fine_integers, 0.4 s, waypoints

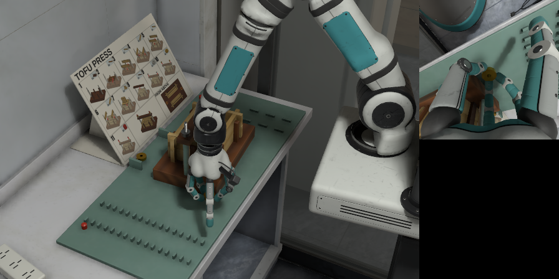R 435 97 846, 0 0 -100, 100 6 0, 24, tips 0 -20 146, 97 -31 141, 11 16 146, -12 16 146, -98 -32 141. Base. Camera 10 1234 1960, 28 -74 -61, -94 -35 0
43538,9699,84643,21546,22809,31,2411,0,-1987,14629,9696,-3149,14092,1148,1634,14623,-1219,1626,14597,-9804,-3180,14077,0,0,0

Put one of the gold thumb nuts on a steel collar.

44367,6330,94535,18843,25183,-7,952,0,-706,13950,8883,-2918,14455,470,664,14045,-569,699,14019,-9044,-2973,14474,-13,-20,0
